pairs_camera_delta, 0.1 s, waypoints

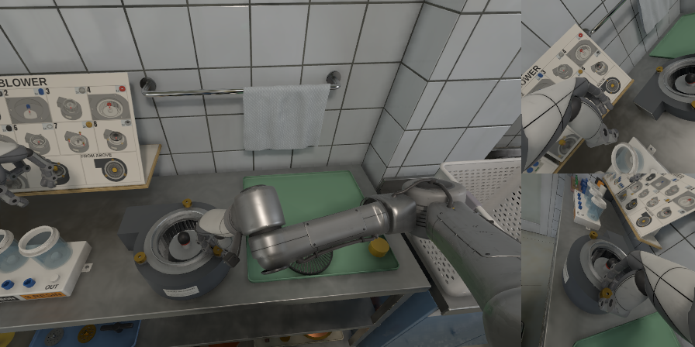R -107 186 599, -1 73 68, -87 -34 35, 21, tips 15 30 134, 26 65 134, 6 70 136, -12 47 60. L -477 37 519, 0 73 69, -25 67 -70, 40, tips 14 -22 134, 25 -79 135, 7 -79 135, -11 -43 71. Base. Camera 663, 0 -73 -69

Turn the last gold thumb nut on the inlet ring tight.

R: position x=+1 y=+0 z=+1 rotation rx=+0.2 ry=-0.3 rz=-0.7 grip=+12 thumb thumb_x=-1 thumb_y=-4 thumb_z=+0 index index_x=+0 index_y=+12 index_z=+0 middle middle_x=+0 middle_y=+5 middle_z=-1 ring ring_x=+1 ring_y=-3 ring_z=+7 | L: position x=+0 y=+0 z=+0 rotation rx=+0.0 ry=+0.3 rz=+0.4 grip=+1 thumb thumb_x=+0 thumb_y=+1 thumb_z=+0 middle middle_x=+0 middle_y=+0 middle_z=+0 ring ring_x=+0 ring_y=+0 ring_z=-1 | base forward=+0 left=+0 turn_left=+0.0
